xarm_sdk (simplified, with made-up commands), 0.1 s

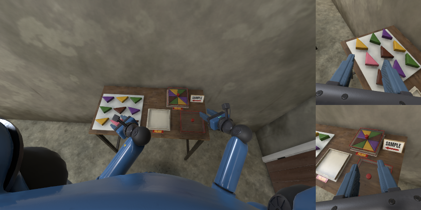R 492 -200 193, 69 44 -58, 54 -84 -1, 38. L 373 249 205, 44 69 -57, 84 -54 0, 56. Base. Camera 100 6 855, 53 7 -85, 13 -99 0
right.set_servo_cartesian([491.9, -199.9, 193.0, -179.4, -54.8, 32.0])
right.set_gripper_position(340)
left.set_servo_cartesian([372.5, 249.3, 204.7, -179.8, -55.0, 57.2])
left.set_gripper_position(506)
base.move(0.0, 0.0, 0.0)

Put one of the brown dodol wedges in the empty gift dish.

right.set_servo_cartesian([490.9, -198.4, 193.8, -179.6, -54.8, 32.2])
left.set_servo_cartesian([371.6, 250.9, 204.6, -180.0, -55.0, 57.4])
base.move(29.7, -28.1, 2.4)
